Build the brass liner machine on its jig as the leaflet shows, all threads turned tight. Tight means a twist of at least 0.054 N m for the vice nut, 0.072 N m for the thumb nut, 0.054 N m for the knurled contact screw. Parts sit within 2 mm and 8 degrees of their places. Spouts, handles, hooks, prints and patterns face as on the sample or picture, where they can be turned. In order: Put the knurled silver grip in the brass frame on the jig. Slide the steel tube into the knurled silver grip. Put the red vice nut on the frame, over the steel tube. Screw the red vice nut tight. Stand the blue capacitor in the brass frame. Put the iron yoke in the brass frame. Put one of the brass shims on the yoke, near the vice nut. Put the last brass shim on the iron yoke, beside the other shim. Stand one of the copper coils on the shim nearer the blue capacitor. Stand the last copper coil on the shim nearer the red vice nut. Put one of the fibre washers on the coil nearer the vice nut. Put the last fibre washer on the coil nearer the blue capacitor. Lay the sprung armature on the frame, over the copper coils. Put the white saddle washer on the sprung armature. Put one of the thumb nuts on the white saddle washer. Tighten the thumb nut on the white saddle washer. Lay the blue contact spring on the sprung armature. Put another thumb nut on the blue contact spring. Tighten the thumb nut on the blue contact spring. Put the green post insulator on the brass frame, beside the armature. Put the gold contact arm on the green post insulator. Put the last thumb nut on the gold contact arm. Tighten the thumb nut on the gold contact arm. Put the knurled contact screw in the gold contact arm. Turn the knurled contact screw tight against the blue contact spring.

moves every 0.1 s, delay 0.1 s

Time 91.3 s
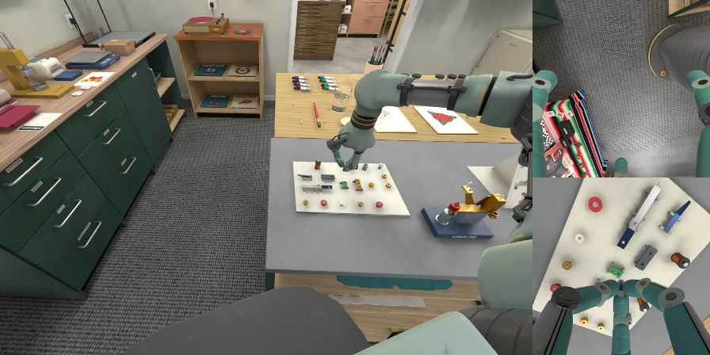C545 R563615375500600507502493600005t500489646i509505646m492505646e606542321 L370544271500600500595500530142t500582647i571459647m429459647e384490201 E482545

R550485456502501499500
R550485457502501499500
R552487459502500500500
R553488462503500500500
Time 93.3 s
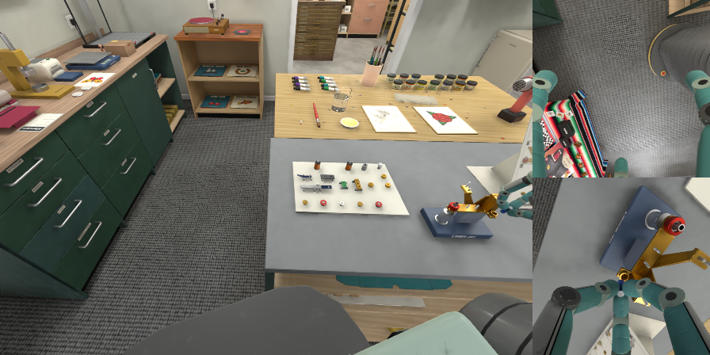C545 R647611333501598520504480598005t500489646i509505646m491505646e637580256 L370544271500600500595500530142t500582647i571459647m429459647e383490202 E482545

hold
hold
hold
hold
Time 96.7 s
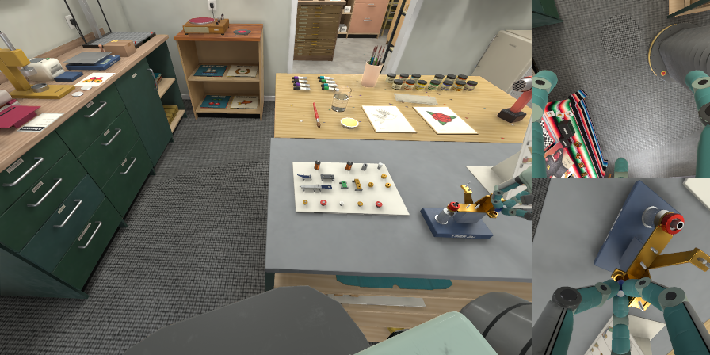C545 R647613335501598520504480598005t500489646i509505646m491504646e637581258 L370544271500600500595500530142t500582647i571459647m429459647e383490202 E482545

R499498499
hold
R499500499499500500500t500509495i492494495m509496495
R500503500498500500500
R500505499
R500506499498500500500
R499506499
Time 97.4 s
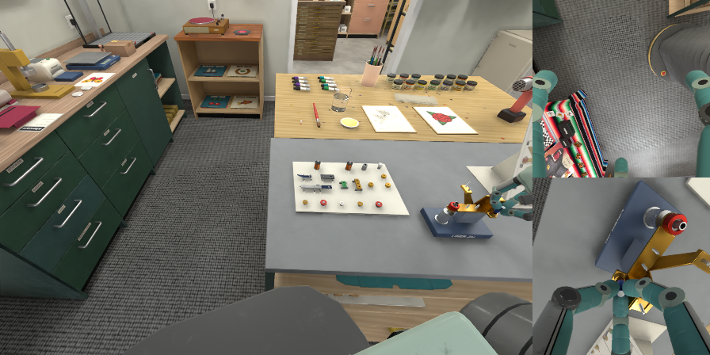C545 R647614335501598519504481598005t500489646i509505646m491504646e637580259 L370544271500600500595500530142t500582647i571459647m429459647e384490202 E482545

R499505500
hold
hold
hold
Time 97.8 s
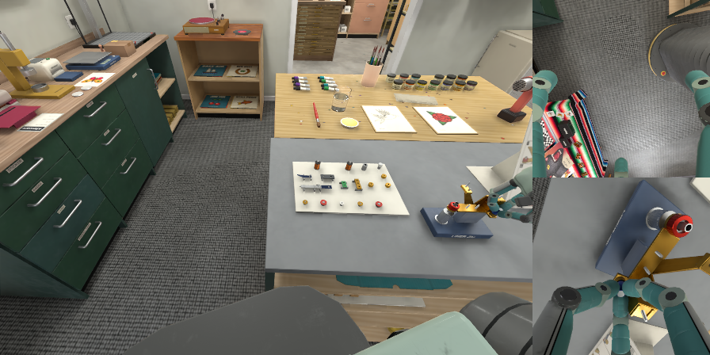C545 R647616335501598518504482598005t500489646i509505646m491504646e637580259 L370544271500600500595500530142t500582647i571459647m429459647e383490202 E482545

Rt500507497i494495497m507497497
Rt500502499i498498499m502499499
R500499499t500499500i501500500m499500500
Rt500498500i502501500m498501500
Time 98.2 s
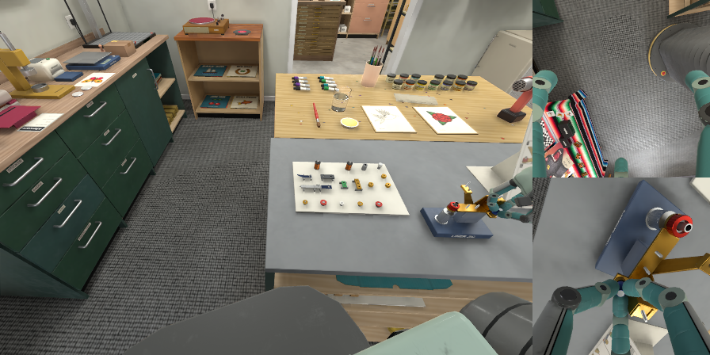C545 R647616335501598518504482598006t500488646i510505646m490504646e637580259 L370544271500600500595500530142t500582647i571459647m429459647e383490202 E482545

R500499499t500497500i503502500m497502500
Rt500496500i504503500m497503500
Rt500495500i506505500m494505500
Ri506505501m493506501
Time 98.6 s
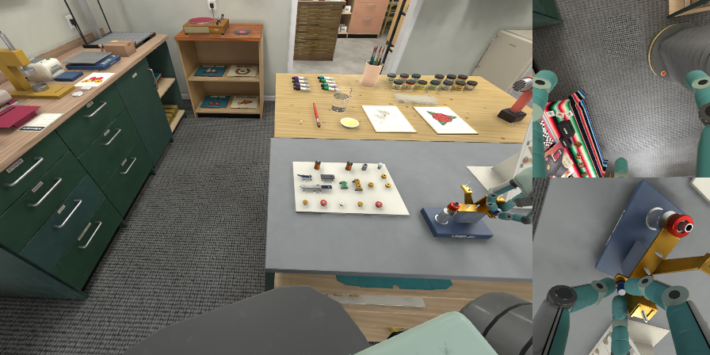C545 R647616335501598518504482598013t500484646i513506646m488505646e637581259 L370544271500600500595500530142t500582647i571459647m429459647e383490202 E482545

Ri505504501m493506501
Rt500499500i502501501m495505501
R499497499i499500500m500501500
R500492497i499499500m502499500e500500501
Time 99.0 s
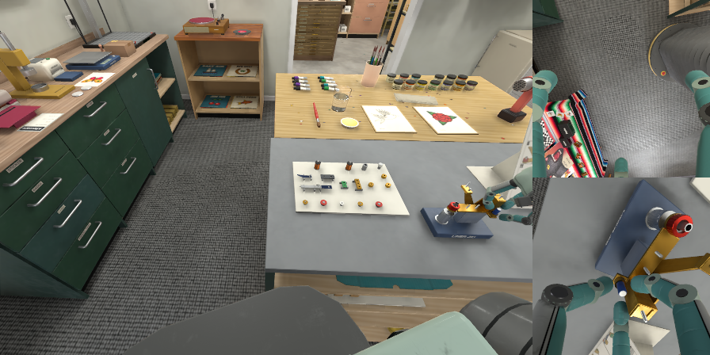C545 R647616335501598518504482598026t500481646i518510647m480511647e637581259 L370544271500600500595500530142t500582647i571459647m429459647e383490202 E482545

R500486494
R499481492
R499479490
R499480491
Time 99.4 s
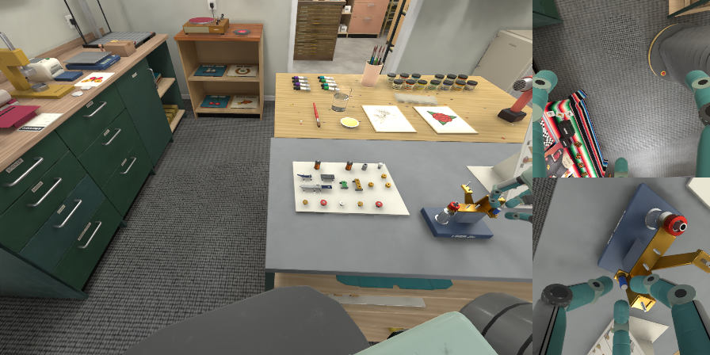C545 R647612333501598518504482598023t500481646i517510647m483510647e637580258 L370544271500600500595500530142t500582647i571459647m429459647e383490202 E482545

R499484493
R499490496
hold
R500497499
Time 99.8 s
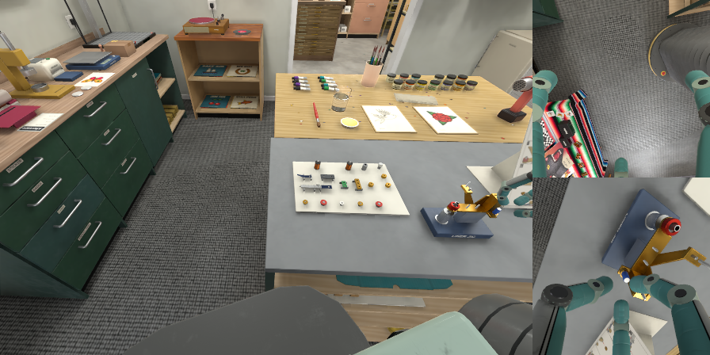C545 R647607331501598518504482598023t500481646i517510647m483510647e638576257 L370544271500600500595500530142t500582647i571459647m429459647e384490202 E482545

hold
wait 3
R500499497
hold
hold
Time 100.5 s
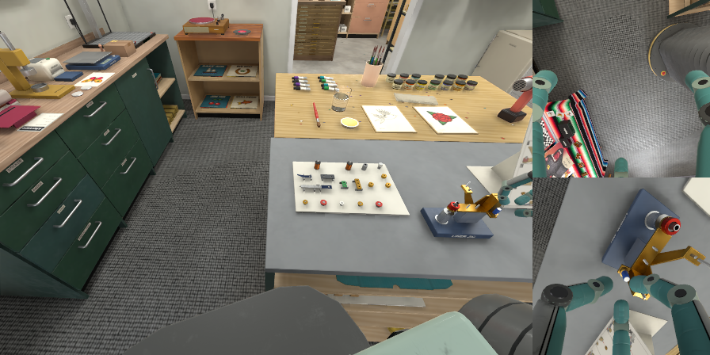C545 R647607331501598518504482598023t500481646i517510647m483510647e638576257 L370544271500600500595500530142t500582647i571459647m429459647e384490202 E482545

hold
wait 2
Re502491496
Re504483493
Re505477491
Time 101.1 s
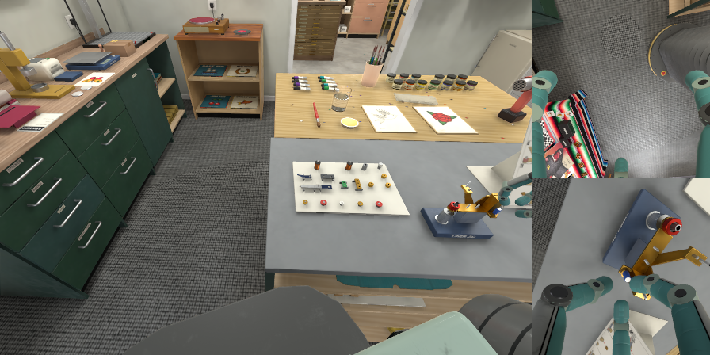C545 R647607331501598518504482598023t500481646i517510647m483510647e638574255 L370544271500600500595500530142t500582647i571459647m429459647e383490202 E482545

Re504479492
Re504478494
Re503480493
Re503478495
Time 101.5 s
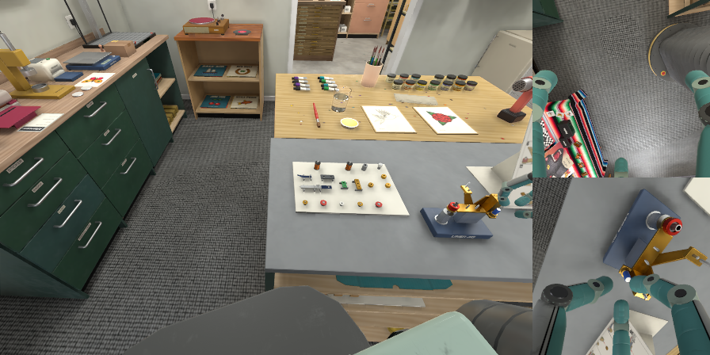C545 R647607331501598518504482598023t500481646i517510647m483510647e640569254 L370544271500600500595500530142t500582647i571459647m429459647e383490202 E482545

Re502480495
Re502477496
Re502477496
Re501477497
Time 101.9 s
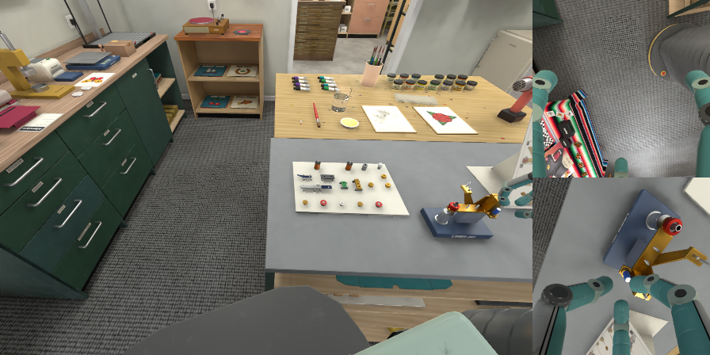C545 R647607331501598518504482598023t500481646i517510647m483510647e641559251 L370544271500600500595500530142t500582647i571459647m429459647e383490202 E482545

Re500478498 Le500500500
Re500479499
Re499476499
Re499479500
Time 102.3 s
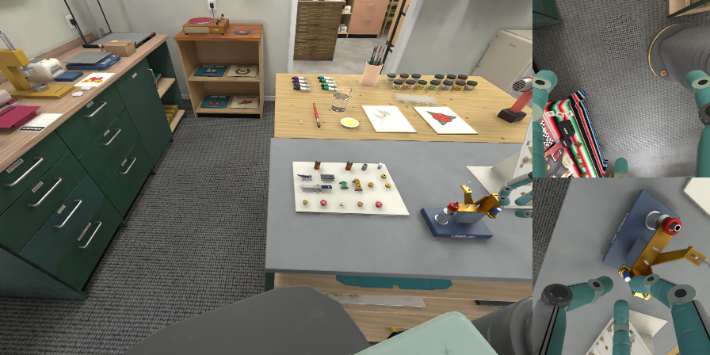C545 R647607331501598518504482598023t500481646i517510647m483510647e641553251 L370544271500600500595500530142t500582647i571459647m429459647e383490202 E482545

hold
hold
hold
hold
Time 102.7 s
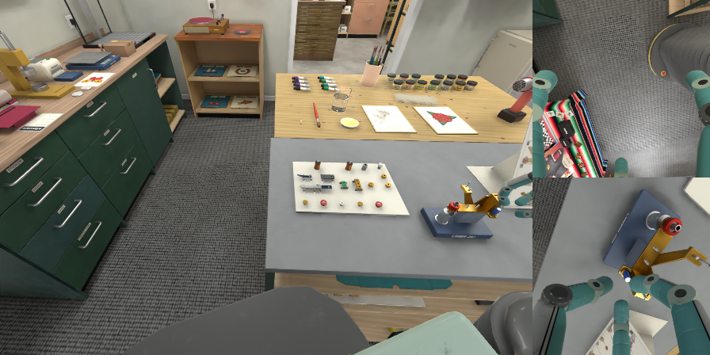C545 R647607331501598518504482598023t500481646i517510647m483510647e640548251 L370544271500600500595500530142t500582647i571459647m429459647e384490202 E482545

R500493499
R499488498
R499485498
R499487498
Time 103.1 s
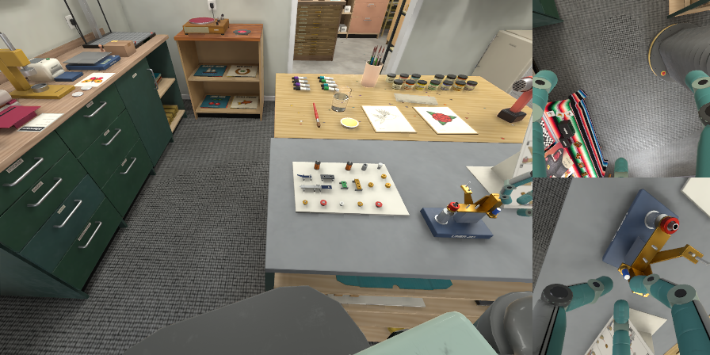C545 R647605331501598518504482598023t500481646i517510647m483510647e640548251 L370544271500600500595500530142t500582647i571459647m429459647e383490202 E482545

R500491499
hold
hold
hold
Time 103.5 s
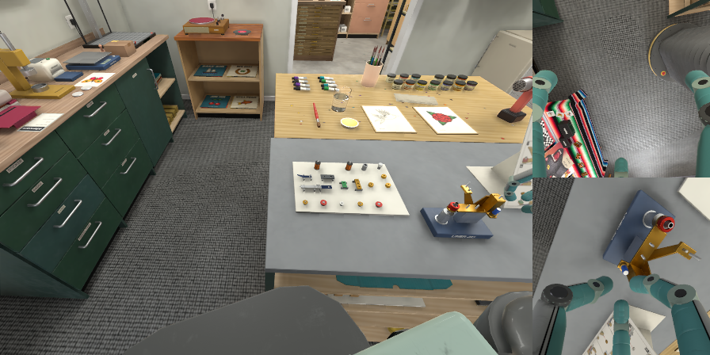C545 R647603331501598518504482598023t500481646i517510647m483510647e640547251 L370544271500600500595500530142t500582647i571459647m429459647e383490202 E482545

Rt500499500
Rt500491503i508505503m493504503
Rt500471506i525515506m475514506
Rt500450503i543525503m457524503
Rt500451498i545526497m455526497
Rt500466494i532519494m468519494
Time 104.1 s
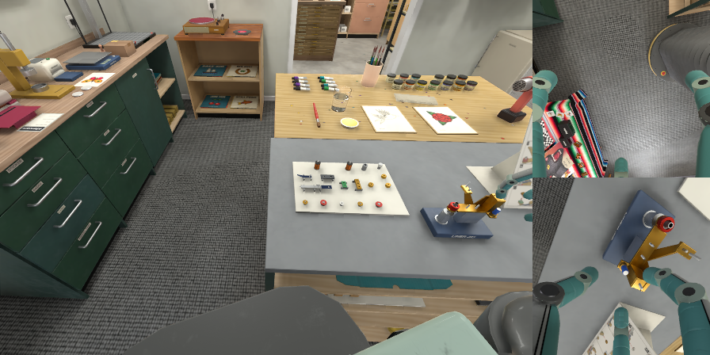C545 R647603331501598518504482598095t500443652i547527653m453527653e640547251 L370544271500600500595500530142t500582647i571459647m429459647e383490202 E482545

Rt500483495
hold
Ri502501499
hold
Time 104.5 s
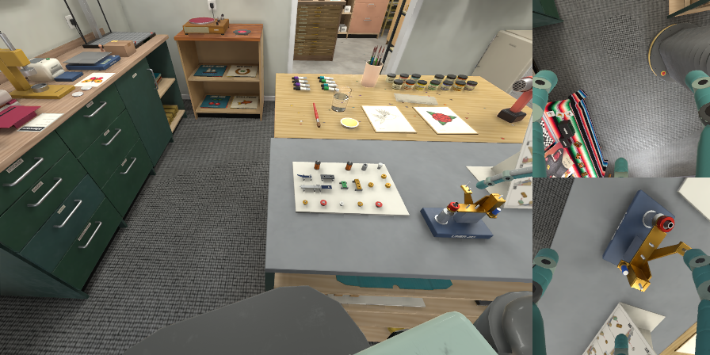C545 R647603331501598518504482598142t500418647i570541647m430541647e640547251 L370544271500600500595500530142t500582647i571459647m429459647e383490202 E482545

R498499499500499500500t500506501i497498500m503498500
R490499504500492499500t500514500i490494500m510494500
R481498509499483497500
R471498515499475496500t500509499i491495499m509495499
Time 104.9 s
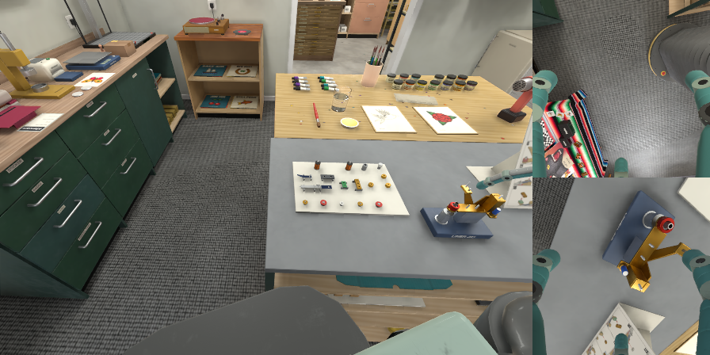C545 R645603332501598518500482598131t500427647i564537647m436537647e640547252 L370544271500600500595500530142t500582647i571459647m429459647e383490202 E482545

R466498518498470495500t500506499i491495499m509495499 L499499499
R463498520498468495500t500505500i491494500m509494500
R463498520498467495500t500505500i490494500m510494500
R463498520499467495500t500506500i489494500m511494500
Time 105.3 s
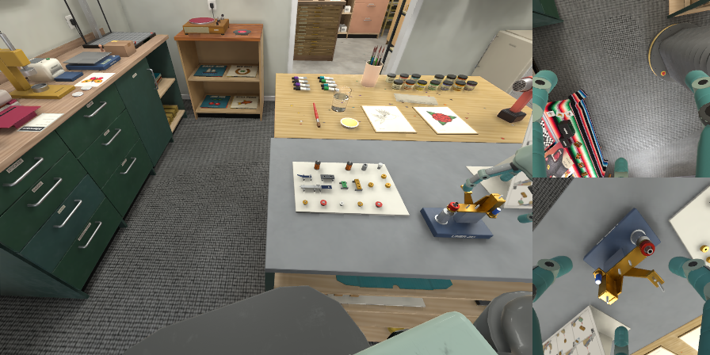C545 R634603338501599515465486592109t500436646i553531647m447531647e640548261 L370544271500600500595500530142t500582647i571459647m429459647e384490202 E482545

R463498519499467495500t500507500i490494500m510494500
R463498519498466495500t500508500i490494499m510494499
R463498519498467496500t500509500i490494495m510494495
R463498520498467496500t500509500i490494492m510494492
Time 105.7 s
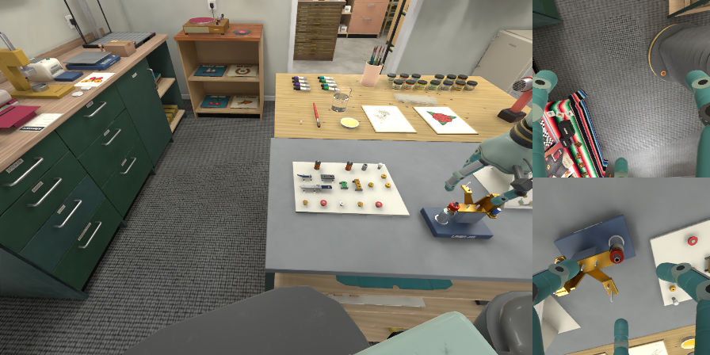C545 R623602345501599514434490575087t500443646i542524646m458524646e639550268 L370544271500600500595500530142t500582647i571459647m429459647e384490202 E482545

R463498520498467496500t500509500i488493487m512493487
R463499520498466496500t500511496i489494491m511494491
R463500520498466496500t500512492i490494494m510494494
R463502520499466497500t500512489i492496498m508496498
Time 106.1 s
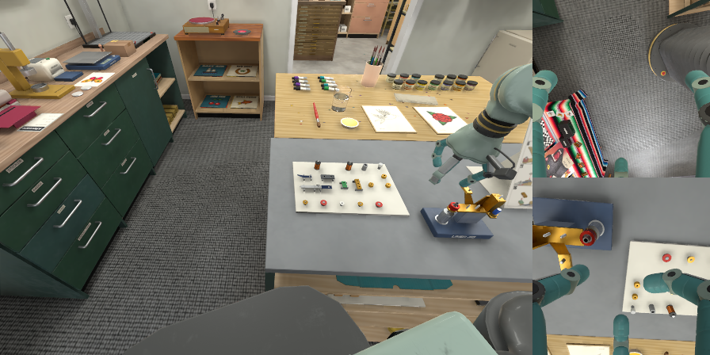C545 R609602353500599511408496538053t500457644i526515634m474515634e635554283 L370544271500600500595500530142t500582647i571459647m429459647e384490202 E482545

R463505519499466497500t500512490i495497499m505497499
R464508519499466497500t500510494
R465512518498467497500t500507497
R466514518498467497500t500505499e480509534
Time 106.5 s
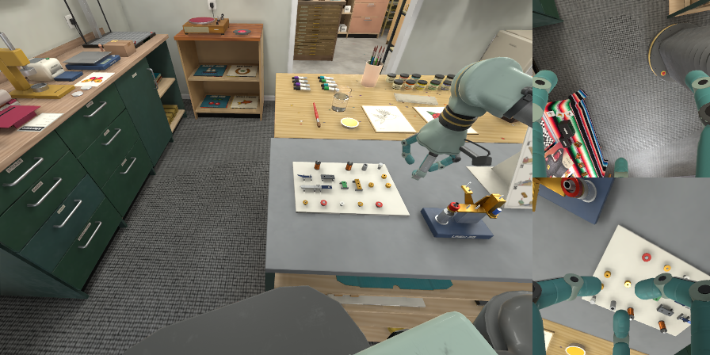C545 R596605360500600509400500498034t500472633i521512633m480512632e629557295 L370544271500600500595500530142t500582647i571459647m429459647e384490202 E482545

R467516518498467497500t500500501e479508532
R467516518499467498500t500495502i496498499m504498499
R467516518499467498500t500503500i499500500m501500500
R467517517499466498500
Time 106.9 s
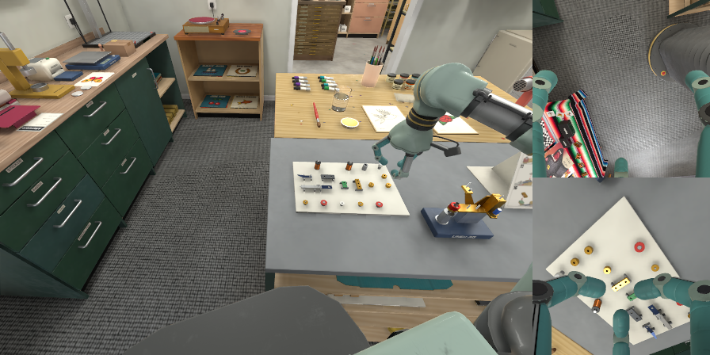C545 R586610366500600507407503463033t500473634i520511632m480511632e624559303 L370544271500600500595500530142t500582647i571459647m429459647e384490202 E482545

R467517518498466498500m498501501
R467517518498466499500i501500500
R466517518498467499500
R467517518499467499500
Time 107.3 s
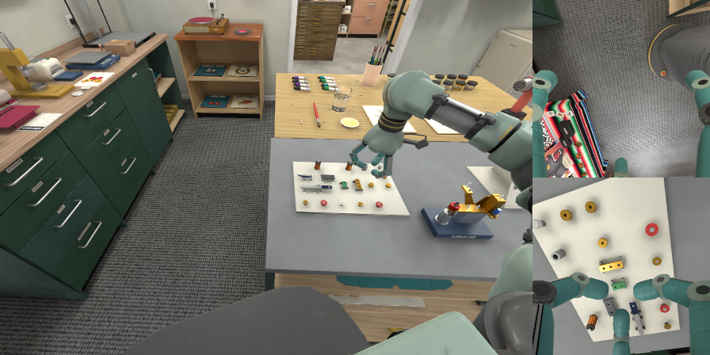C545 R575616373500600504429503429030t500477633i519511632m480512633e615564313 L370544271500600500595500530142t500582647i571459647m429459647e384490201 E482545

R467516517499467499500
R467517517499466499500
R467517517499467499500
R470520516499470500500
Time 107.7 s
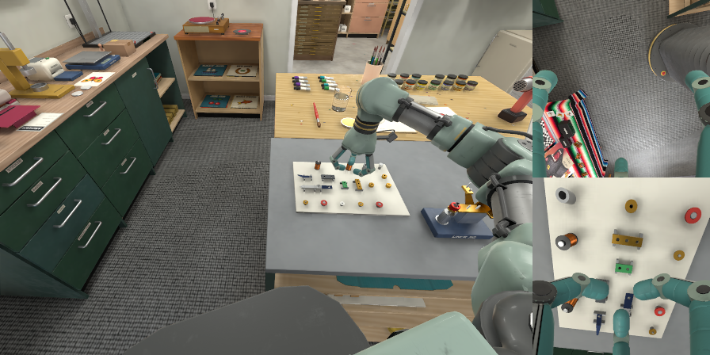C545 R562623380500600502467502406030t500477633i520511632m480512633e602571323 L370544271500600500595500530142t500582647i571459647m429459647e384490201 E482545

R475523513499475500500
R485523508500483500500
R493520503
R499512500
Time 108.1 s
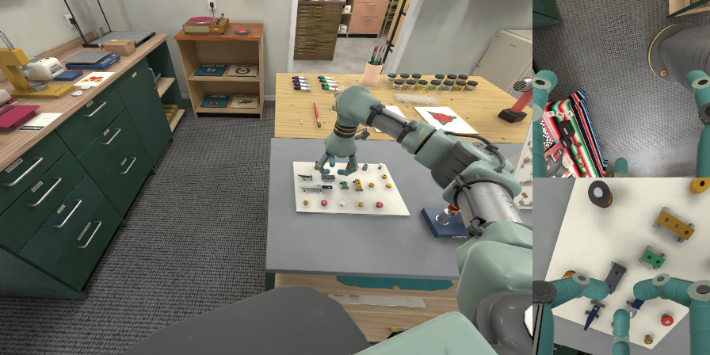C545 R554631384500600500494500400030t500477633i520511632m480512633e595576327 L370544271500600500595500530142t500582647i571459647m429459647e384490201 E482545

hold
R501500499
hold
hold
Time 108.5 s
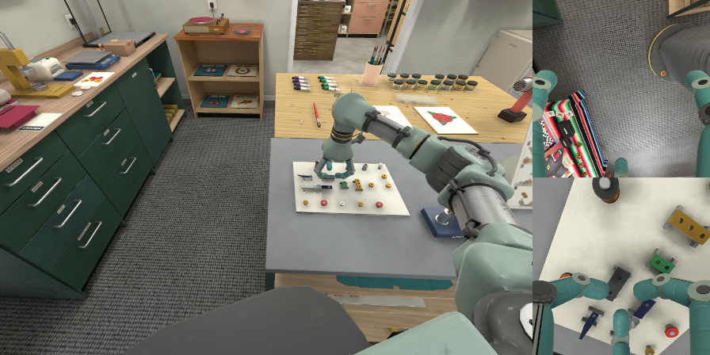C545 R554634385500600501496501400030t500477633i520511632m480512633e595578326 L370544271500600500595500530142t500582647i571459647m429459647e384490201 E482545

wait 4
R501500500
R501502500
R501505500499500500500
R501506499
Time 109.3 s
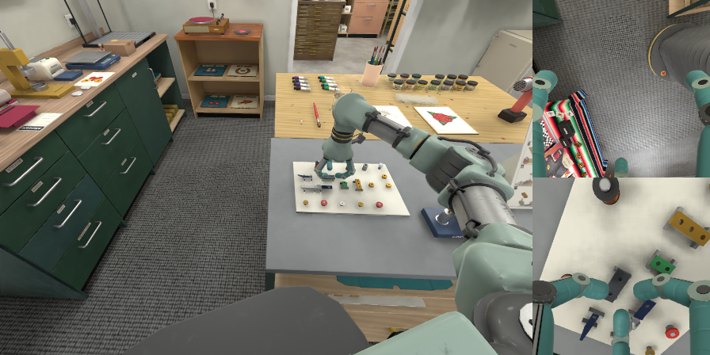C545 R554635385500600501496501400030t500477633i520511632m480512633e594578326 L370544271500600500595500530142t500582647i571459647m429459647e384490201 E482545

R501506499
R501506499
R501506499
R501506499
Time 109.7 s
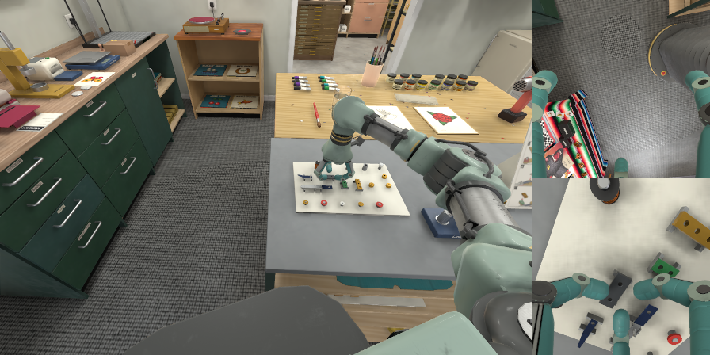C545 R554637385500600500496500400030t500477633i520511632m480512633e594580326 L370544271500600500595500530142t500582647i571459647m429459647e384490201 E482545

R500505499
R500503499
hold
hold
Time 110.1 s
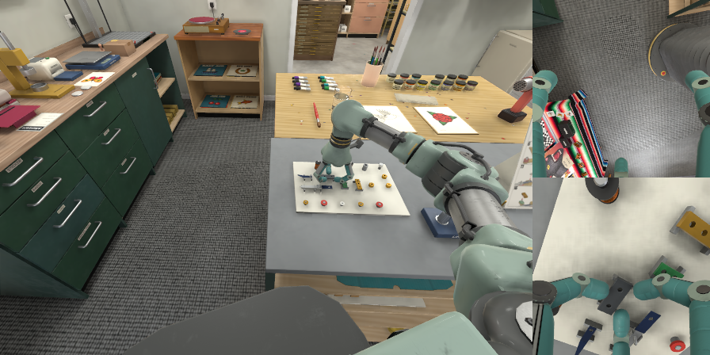C545 R554639385500600500496500400030t500477633i520511632m480512633e594580326 L370544271500600500595500530142t500582647i571459647m429459647e384490201 E482545

hold
Rt500505500i496498501m505497500
hold
Rt500505500i496498500
Rt500499499i500500499m505497499
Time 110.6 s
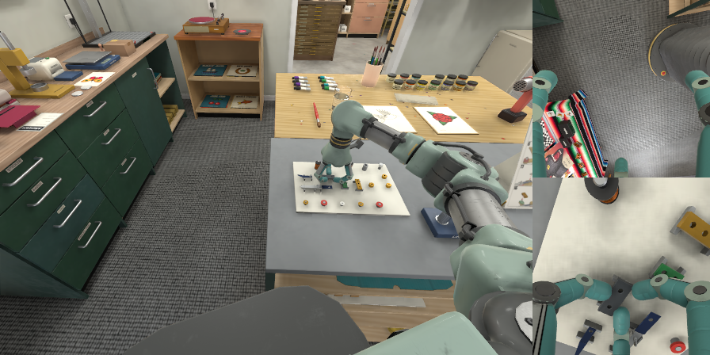C545 R554639385500600500496500400024t500480633i518511634m483510633e594581326 L370544271500600500595500530142t500582647i571459647m429459647e384490201 E482545

Rm505496499
Rm505496499
Rm505496499
Rm505497499
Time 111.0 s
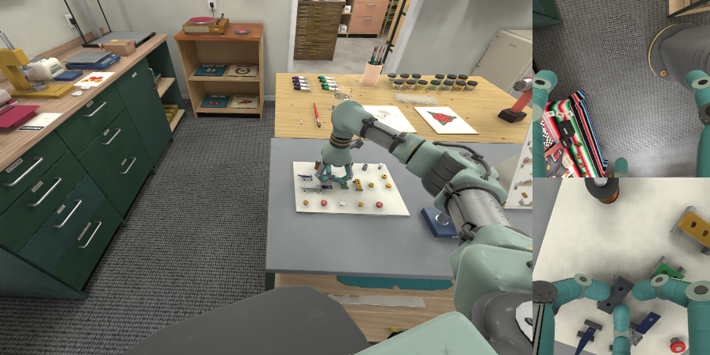C545 R554639385500600500496500400023t500479632i518511633m487508633e594581326 L370544271500600500595500530142t500582647i571459647m429459647e384490201 E482545

Rt500502500i498499499m502498499
Rt500504499i496497498m504497497
Rt500504498i495497497m504497496
Rt500505498
Rm504496496
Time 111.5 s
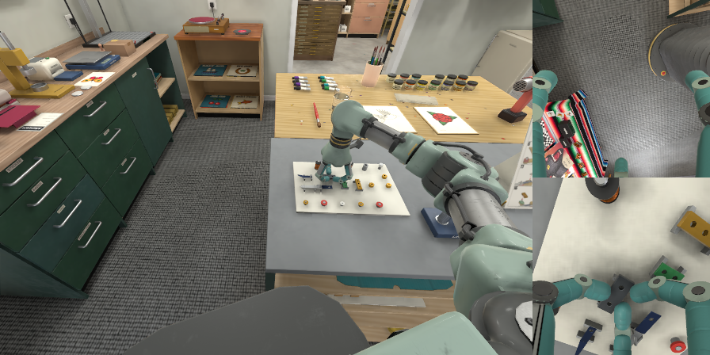C545 R554639385500600500496500400019t500479632i515510631m489508633e594581326 L370544271500600500595500530142t500582647i571459647m429459647e384490201 E482545

hold
hold
R501488499
R503476497
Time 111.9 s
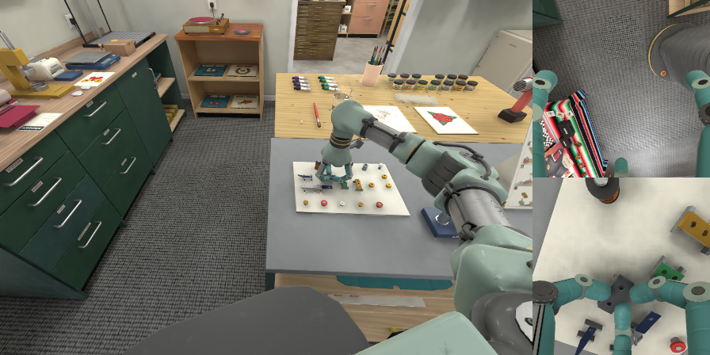C545 R554639385500600500496500400018t500480633i515509631m490508632e594580326 L370544271500600500595500530142t500582647i571459647m429459647e384490201 E482545

R514464491502500500500
R527460482503500500500
R541462473505500499500
R548467467505500499500
